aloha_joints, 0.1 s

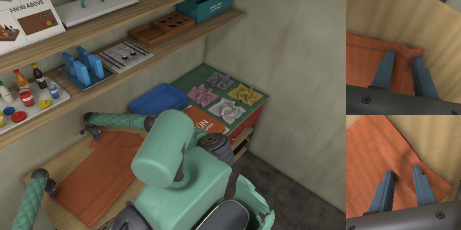R joints 61 13 -71 40 62 -75 -76, 1001 -147 14, 0 0 -100, 98 20 0, 27. L joints 45 39 -62 83 57 -81 -41, 814 287 14, 1 -1 -100, 98 21 0, 27. Torso joints 869. Base. Camera -222 316 1440, 49 -51 -71, -71 -70 0
[0.781, 0.686, -1.083, 1.443, 0.998, -1.415, -0.709, 0.24, 1.063, 0.221, -1.231, 0.696, 1.079, -1.316, -1.324, 0.25, 0.869, 0.000, 0.000, 0.000]

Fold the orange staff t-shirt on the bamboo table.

[0.777, 0.687, -1.085, 1.447, 0.996, -1.415, -0.705, 0.18, 1.057, 0.228, -1.232, 0.710, 1.077, -1.318, -1.317, 0.19, 0.869, 0.000, 0.000, 0.000]
